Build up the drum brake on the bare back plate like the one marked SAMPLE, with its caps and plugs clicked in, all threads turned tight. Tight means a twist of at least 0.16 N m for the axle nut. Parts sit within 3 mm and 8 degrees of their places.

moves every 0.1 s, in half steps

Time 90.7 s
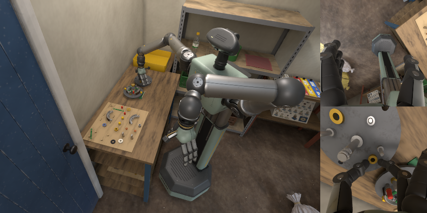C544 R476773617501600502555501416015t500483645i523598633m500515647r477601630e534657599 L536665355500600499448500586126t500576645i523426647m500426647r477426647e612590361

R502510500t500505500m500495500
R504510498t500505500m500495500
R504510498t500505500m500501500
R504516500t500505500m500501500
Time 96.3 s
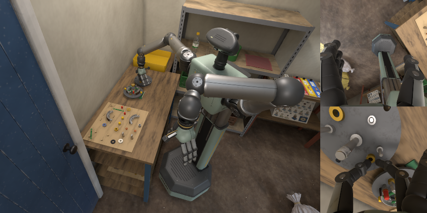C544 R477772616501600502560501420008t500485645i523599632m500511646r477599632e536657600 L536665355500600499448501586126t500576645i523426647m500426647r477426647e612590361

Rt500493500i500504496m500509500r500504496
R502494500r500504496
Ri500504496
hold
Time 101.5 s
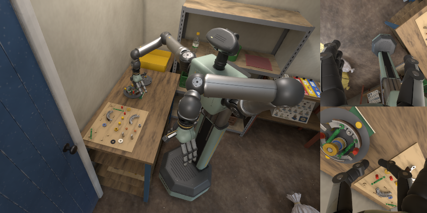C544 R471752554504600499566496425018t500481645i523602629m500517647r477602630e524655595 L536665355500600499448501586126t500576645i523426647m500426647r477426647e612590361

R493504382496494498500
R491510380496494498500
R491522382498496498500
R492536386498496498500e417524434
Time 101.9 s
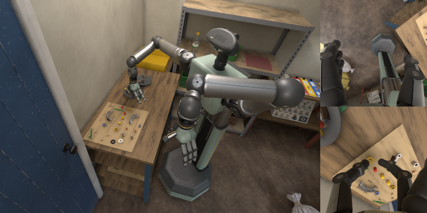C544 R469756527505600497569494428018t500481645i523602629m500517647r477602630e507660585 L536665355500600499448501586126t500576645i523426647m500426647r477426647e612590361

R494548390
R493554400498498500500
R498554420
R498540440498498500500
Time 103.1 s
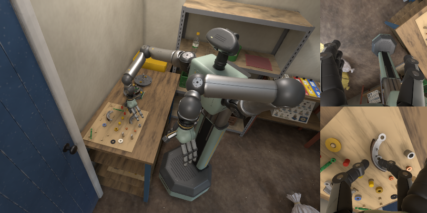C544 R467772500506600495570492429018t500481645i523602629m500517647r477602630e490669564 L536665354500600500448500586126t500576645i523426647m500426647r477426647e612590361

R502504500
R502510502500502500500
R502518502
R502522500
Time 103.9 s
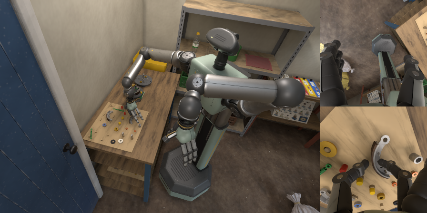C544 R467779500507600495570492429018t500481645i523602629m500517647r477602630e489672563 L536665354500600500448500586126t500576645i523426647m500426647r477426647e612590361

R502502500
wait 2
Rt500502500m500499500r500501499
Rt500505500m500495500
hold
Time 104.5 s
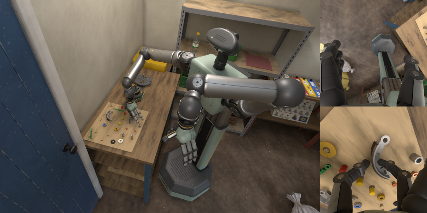C544 R467779500507600495570492429014t500484645i523602629m500515647r477601630e489672563 L536665354500600500448500586126t500576645i523426647m500426647r477426647e612590361

Rt500505500m500495500
Rt500505500m500495500
Rt500503499m500495498
Rt500511495i500496504m500484493r500499501
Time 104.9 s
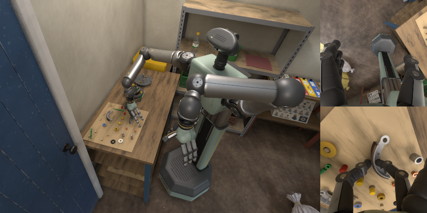C544 R467779500507600495570492429005t500487645i523602629m500510646r477601631e489672563 L536665355500600500448500586126t500576645i523426647m500426647r477426647e612590361

Rt500517491i500494505m500475486r500496504
Rt500518490i500494505m500474485r500493506
Rt500519491i500494505m500474485r500492506
Rt500518491i500494505r500494505
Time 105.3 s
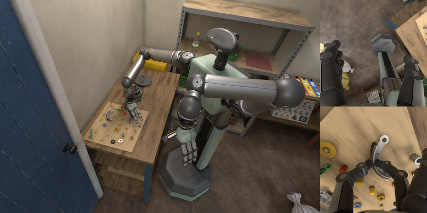C544 R467779500507600495570492429001t500490644i523596635m500508645r477594636e489672563 L536665355500600500448500586126t500576645i523426647m500426647r477426647e612590361

Ri500493505r500494504
Rr500494504
hold
R504490500i500495503r500495503
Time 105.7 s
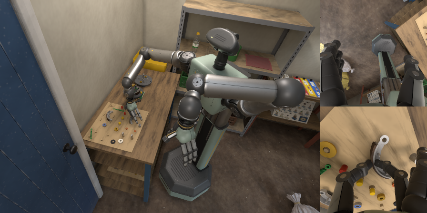C544 R467779500507600495570492429001t500490644i523589639m500508645r477588640e489672563 L536665355500600499448500586126t500576645i523426647m500426647r477426647e612590361

R504482502i500494503r500496502
R502464506500504500500
R505444514500510500500i500495502r500497502
R510426533500524500500i500495502r500496502
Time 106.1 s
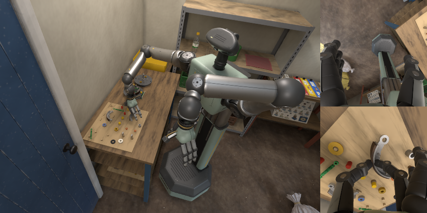C544 R467770502506600495565492425001t500490644i523582643m500508645r477584643e491669566 L536665354500600500448500586126t500576645i523426647m500426647r477426647e612590361

R516416555500540500500i500495502
R522418581498558500500i500496502r500499500
R525428598498570498500r500499500
R530446614498578498500r500498501
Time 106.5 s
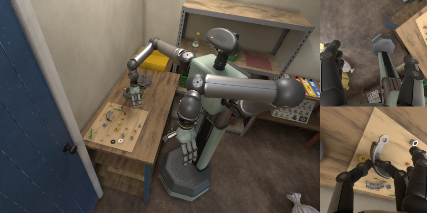C544 R471753521503600492525491404001t500490644i523578645m500508645r477581644e505661583 L536665355500600500448500586126t500576645i523426647m500426647r477426647e612590361

R531464620498582500500
R531480622498584500500r500497501e613474562
R531492620500582500500e610484550
R531498620500582500500
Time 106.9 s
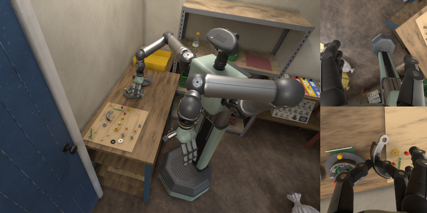C544 R477750545497600491470491405001t500490644i523578645m500508645r477578645e531654598 L536665355500600500448500586126t500576645i523426647m500426647r477426647e612590361

R533498622500584502500
R533498622500584502500
R533498622500584502500e591490513
R531496622500584502500e583498508
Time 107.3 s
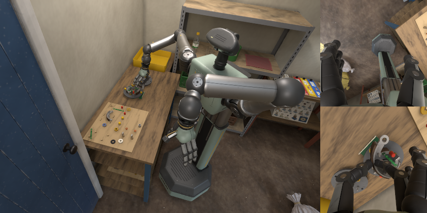C544 R484749577490599496414489450001t500490644i523578645m500508645r477578645e553650603 L536665355500600500448500586126t500576645i523426647m500426647r477426647e612590361

R531498622500582502500e570500503
R531498620500582502500e558500500
R531500620502584502500e544502499
R528506614502580502500e528508498
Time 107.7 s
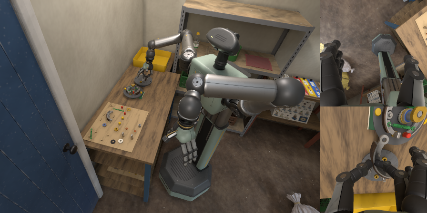C544 R490749604488599504401488511001t500490644i523578645m500508645r477578645e567650604 L536665355500600499448500586126t500576645i523426647m500426647r477426647e611590361

R525516602502572502500e516512499
R522532583502560502500e504520502
R516544561502546502500e494524502 Le500494498
R511548537502530502500
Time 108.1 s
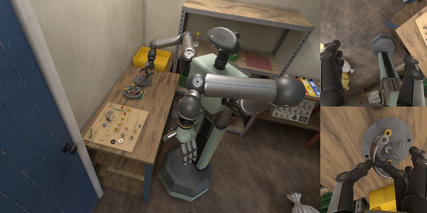C544 R495758621490599510415486550001t500490644i523578645m500508645r477578645e568654604 L536666355500600499448501586126t500576645i523426647m500426647r477426647e611590361

R507542518502516500500
R502526506
R502514500
R502504500500500502500
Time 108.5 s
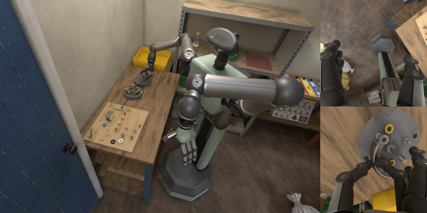C544 R495764623490599511417486554001t500490644i523578645m500508645r477578645e566657604 L536665355500600499448501586126t500576645i523426647m500426647r477426647e612590361

hold
hold
hold
R504502498
R504506498498498498500
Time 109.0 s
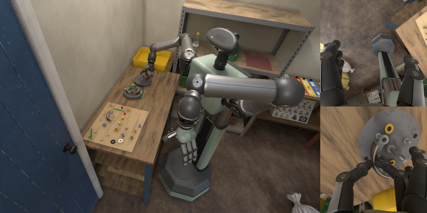C544 R495764623490599511417485554001t500490644i523578645m500508645r477578645e566657604 L536665355500600499448501586126t500576645i523426647m500426647r477426647e612590361

R504506498
R502504500
R502504500
R502504498
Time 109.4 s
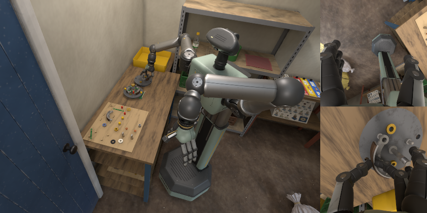C544 R495766623491599510416487553001t500490644i523578645m500508645r477578645e565658604 L536665355500600499448501586126t500576645i523426647m500426647r477426647e611590361

R502504498
hold
hold
hold
R504502500
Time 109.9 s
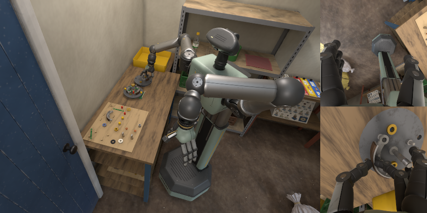C544 R495767623491599510416487553001t500490644i523578645m500508645r477578645e565658604 L536665355500600499448501586126t500576645i523426647m500426647r477426647e612590361

R504504500
R502504500
R502504500
R502504498
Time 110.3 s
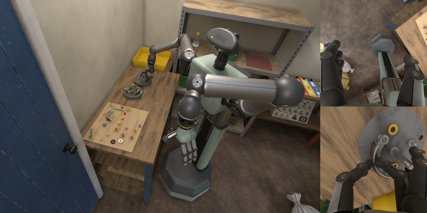C544 R495768623491599510416487553001t500490644i523578645m500508645r477578645e564659604 L536665355500600499448500586126t500576645i523426647m500426647r477426647e612590361

R504504498
R504502500500500500500
R502502500
R502502500
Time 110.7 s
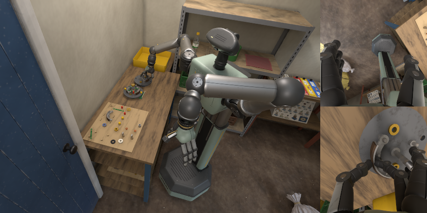C544 R495769623491599510416487553001t500490644i523578645m500508645r477578645e564659604 L536665355500600499448501586126t500576645i523426647m500426647r477426647e612590361

R502502500
hold
hold
R504498500
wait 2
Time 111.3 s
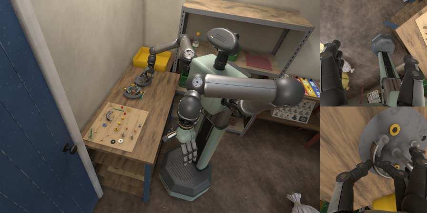C544 R495770623491599510416487553001t500490644i523578645m500508645r477578645e564659604 L536665355500600499448501586126t500576645i523426647m500426647r477426647e612590361

hold
R502500500
R504504500
R504506498
R502504500
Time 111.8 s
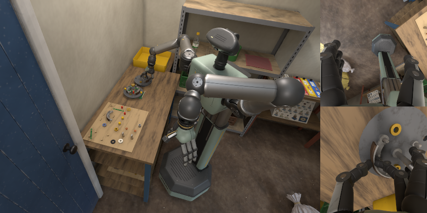C544 R495772623491599510416487553001t500490644i523578645m500508645r477578645e563660604 L536665355500600499448501586126t500576645i523426647m500426647r477426647e612590361

R502502500
R502502498t500513494m500479489
Rt500505498m500493497
R502498500t500499500m500500501
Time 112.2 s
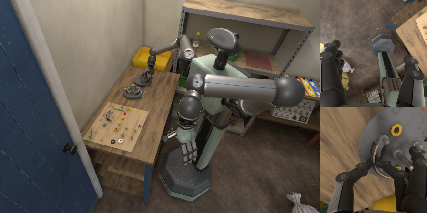C544 R495772623491599510416487553001t500489644i523578645m500508645r477578645e563660604 L536665355500600499448500586126t500576645i523426647m500426647r477426647e612590361

Rm500501500
Rt500499500
Rm500500499
Rt500498500m500501500
Rm500501500
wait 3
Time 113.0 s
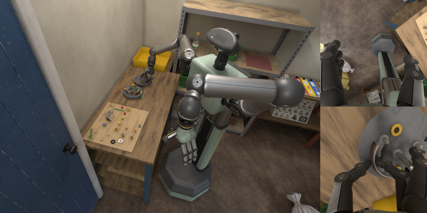C544 R495772623491599510416487553007t500486644i523578645m500511645r477578645e563660604 L536665355500600499448501586126t500576645i523426647m500426647r477426647e611590361

R502492500t500501500
R502484498t500500499m500502500
R502466498500498500500t500498500i500503499m500503500r500503499
R500448494500494500500t500496501i500513493m500505501r500513493e516484499
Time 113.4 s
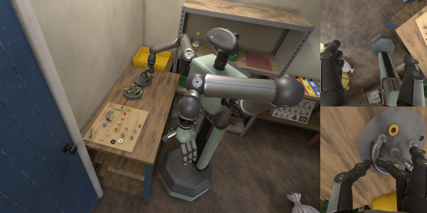C544 R495769623491599510416487553008t500486644i523578645m500512645r477578645e564659604 L536665355500600499448501586126t500576645i523426647m500426647r477426647e611590361

R493432484500486500500t500496501i500514492r500517491e516480501
R484422471500472500500t500496501i500517489m500504501r500516490
R470428450500454500500i500513491r500513491
R457442431500438498500i500510492r500506495
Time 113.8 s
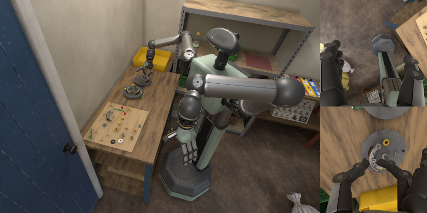C544 R489752614489599507405487528017t500482645i523598633m500517646r477596635e566653604 L536665355500600499448501586126t500576645i523426647m500426647r477426647e611590361

R446462416500426498500i500506495r500508493
R437478406498418498500i500504497r500504496e442494500
R435490400498416498500r500504496
R435496400500414500500r500504496
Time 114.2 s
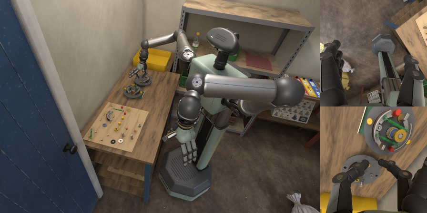C544 R477748596489599499404489475018t500481645i523603629m500517646r477599633e553650603 L536665355500600499448501586126t500576645i523426647m500426647r477426647e611590361

R435498398500412500500r500504496
R437498400500416500500r500504496
R434498396500416500500e402522473
R432498397500414500500e397530463
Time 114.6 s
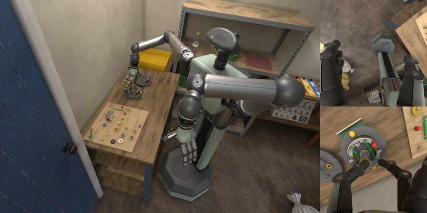C544 R460749570494600492446490416018t500481645i523603629m500517646r477598633e533652599 L536665355500600499448501586126t500576645i523426647m500426647r477426647e612590361

R431496399500414500500
R433498399502414500500
R434498396502414500500r500504496
R434500396500414500500
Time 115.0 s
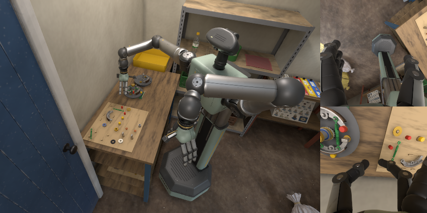C544 R445749547502600491509491401018t500481645i523603629m500517646r477598633e510658587 L536665355500600499448501586126t500576645i523426647m500426647r477426647e612590361

R434506396500414502500
R434518396500414502500e402516397
R436534396500414500500r500506494e407500378
R434546396500414502500e408488360
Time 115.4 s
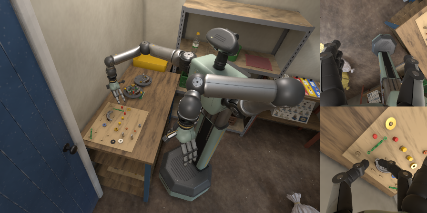C544 R430756524509599493568489427018t500481645i523603629m500517646r477598633e489662564 L536665355500600499448501586126t500576645i523426647m500426647r477426647e612590361

R439556406502418502500e427500349
R444560414502422504500r500504496e441522344
R457558427500434502500e465536354
R468546446500448502500
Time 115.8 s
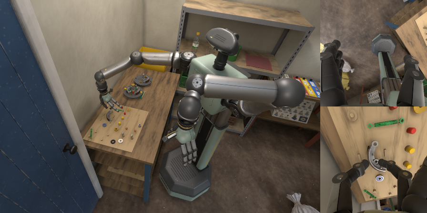C544 R419768507511599498594489469018t500481645i523603629m500517646r477599633e476665531 L536665354500600499448500586126t500576645i523426647m500426647r477426647e612590361

R482528469500468502500
R493512482498482502500
R500504494r500504496
R502500498500498502500
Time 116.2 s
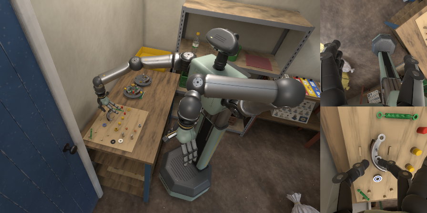C544 R416772503510599500598490485018t500481645i523603629m500517646r477598633e476669520 L536665355500600499448500586126t500576645i523426647m500426647r477426647e612590361

R504500500
hold
Rr500504496
hold
hold
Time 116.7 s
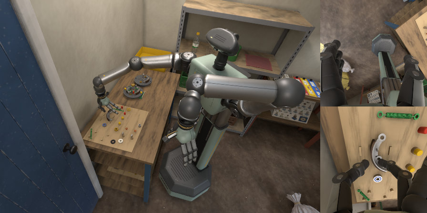C544 R416772502510600500598490486018t500481645i523603629m500517646r477598633e476669520 L536665354500600500448500586126t500576645i523426647m500426647r477426647e612590361

hold
R506496502r500506494
hold
R506496502r500504496
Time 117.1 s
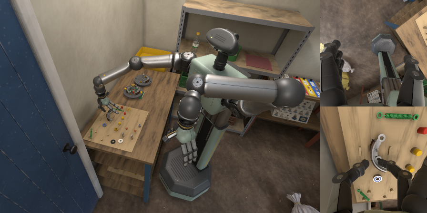C544 R416772503510600500598490486018t500481645i523603629m500517646r477599632e475669520 L536665354500600500448500586126t500576645i523426647m500426647r477426647e612590361

Rr500504496
hold
Rr500504496
R504500500
R502506500
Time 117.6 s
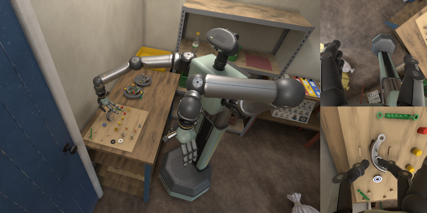C544 R416773503510600500598490485018t500481645i523603629m500517646r477598633e476669520 L536665354500600500448500586126t500576645i523426647m500426647r477426647e612590361

R502514500
R504520498502500500500r500504496
R506520500
R504518500
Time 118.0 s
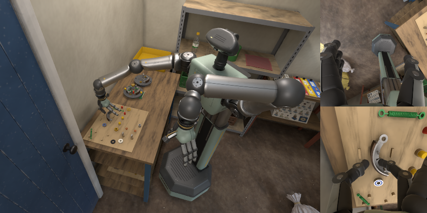C544 R416777502510599501598490485018t500481645i523603629m500517646r477598633e476672516 L536665354500600500448500586126t500576645i523426647m500426647r477426647e612590361

R504514502
R506508500r500506494
R504502502
Rr500504496
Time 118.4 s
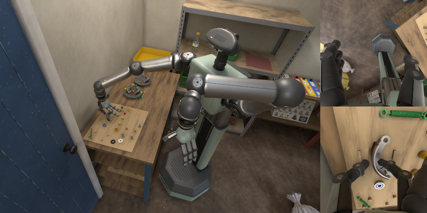C544 R416779503510599501598490485018t500481645i523603629m500517646r477599632e476675514 L536665354500600499448500586126t500576645i523426647m500426647r477426647e612590361

Rr500504496
R506498500
Rt500503500m500497500r500504496
Rt500505500m500496500
R506498502
Rt500505500m500496500
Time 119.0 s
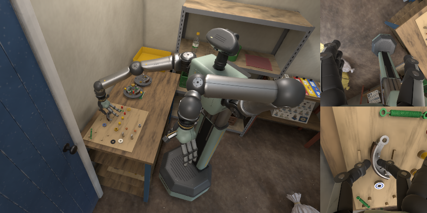C544 R416779502510599501598490485011t500485645i523603629m500514646r477598633e477675514 L536665354500600500448500586126t500576645i523426647m500426647r477426647e612590361

Rt500505500m500496500
Rt500499500m500496500
Rt500501500m500499500
Rt500508496i500498501m500489495r500503497
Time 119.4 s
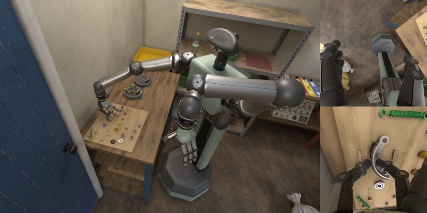C544 R416779502510599501598490485008t500486645i523602629m500512646r477598633e477675514 L536665354500600500448500586126t500576645i523426647m500426647r477426647e612590361

Rt500516493i500495504m500479489r500499500
Rt500520489i500494505m500473484r500497503
Rt500518491i500494505m500475486r500496503
Rt500518491i500494505m500475486r500496503
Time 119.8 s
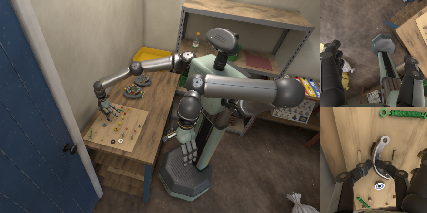C544 R416780503510599501598490485001t500490644i523596635m500508644r477593637e477675514 L536665354500600500448500586126t500576645i523426647m500426647r477426647e612590361

Ri500494505r500496503
Ri500493505r500495503
Ri500493504r500497502
R506492500i500496502 L504494500
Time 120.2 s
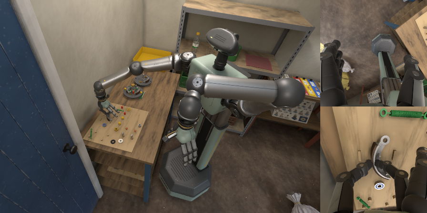C544 R416780502510599501598490485001t500490643i523588640m500508644r477589640e477675514 L536665354500600500448500586126t500576645i523426647m500426647r477426647e612590361

R506478500i500496502r500497502e501486492 L504482500e492482501
R504462502i500494503r500497502e501470490 L504464502e492466501
R506452502e501460492 L504454502e492458503
R508450501i500494503e500460496 L504454500e492458503
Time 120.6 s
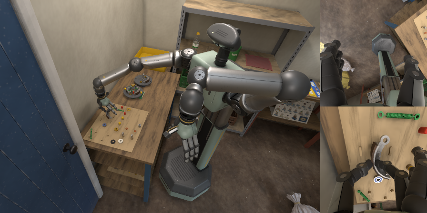C544 R416772502510599501598490485001t500490643i523582643m500508644r477586642e476668515 L536657354500600499448501586126t500576645i523426647m500426647r477426647e612584362

R506456502i500495502r500501499e501466490 L502460500e492462499
R504472500e503478482 L502474500e492470495
Re505496482
R506496500i500499501r500498501
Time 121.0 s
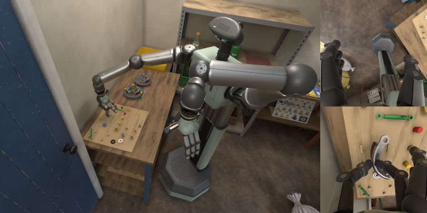C544 R416767502510599501598490485001t500490643i523578645m500508644r477587641e477662514 L536653354500600500448500586126t500576645i523426647m500426647r477426647e612577361

Rr500496502
hold
hold
R509490507r500497502
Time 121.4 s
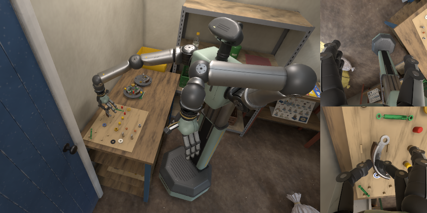C544 R416767503510599501598490485001t500490643i523578645m500508644r477583643e477662514 L536653354500600499448500586126t500576645i523426647m500426647r477426647e612577361

R511482515
R518464533
R526448550498502500500r500500499
R534440576498504500500
